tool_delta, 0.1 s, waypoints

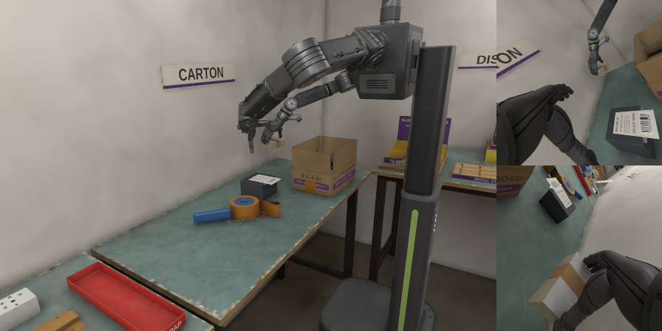R 109 374 1585, -20 95 25, -72 3 -69, 81, tips 14 -17 101, 18 94 102, 3 92 104, -11 92 100, -23 85 88. L -4 281 1165, -3 94 34, 7 34 -94, 81, tips 13 29 91, 18 -107 92, 3 -108 93, -10 -108 91, -25 -103 72. Base. Camera 531, -1 30 95, 100 4 0

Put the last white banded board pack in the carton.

R482499432500500500500t497515504i500485505m500492501r501498501l499501500 L499501500500500501500t500500500i500499500m500500500r500500500l500500500 B500499500
